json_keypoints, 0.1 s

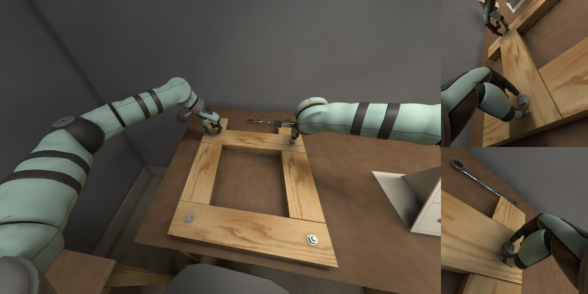R 617 -163 53, 0 0 -100, 95 -30 0, 14, tips 13 20 104, 13 58 105, 5 36 62. L 610 148 55, 0 0 -100, -27 96 0, 14, tips 13 -20 105, 13 -58 105, 5 -36 62. Base. Camera 173 18 460, 66 15 -74, 19 -98 -3
{"right": {"points": [617.1, -162.7, 173.4, 600.4, -157.8, 53.4, 633.3, -168.0, 53.4], "thumb": [13.0, 20.3, 104.2], "index": [13.2, 58.4, 105.4], "middle": [4.9, 36.2, 61.9]}, "left": {"points": [610.1, 148.0, 175.3, 605.5, 164.4, 55.3, 614.9, 131.4, 55.4], "thumb": [12.7, -20.4, 104.5], "index": [13.3, -58.3, 105.0], "middle": [5.5, -36.4, 61.7]}, "base": [0.0, 0.0, 0.000]}

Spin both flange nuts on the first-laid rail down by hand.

{"right": {"points": [616.0, -162.6, 175.1, 598.5, -164.6, 55.2, 633.0, -161.2, 55.1], "thumb": [13.1, 20.1, 104.3], "index": [13.1, 57.9, 105.3], "middle": [4.8, 36.4, 62.2]}, "left": {"points": [609.1, 148.1, 176.9, 598.3, 161.4, 56.9, 620.0, 134.5, 56.9], "thumb": [13.3, -19.8, 104.5], "index": [13.2, -58.2, 104.9], "middle": [5.4, -36.6, 62.4]}, "base": [0.1, 0.1, 0.000]}
